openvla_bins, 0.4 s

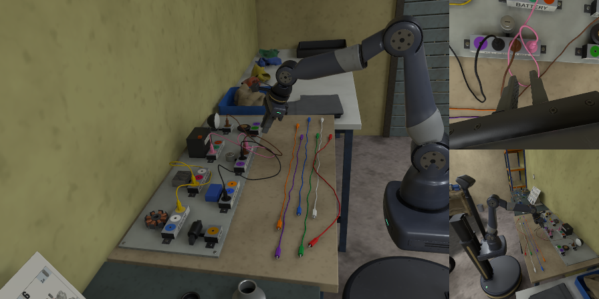R 143 -80 1313, -28 74 61, -9 -66 75, 21. Base. Camera 684, -11 -88 -46

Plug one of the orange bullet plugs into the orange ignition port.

153 107 153 149 114 74 48 128 128 128
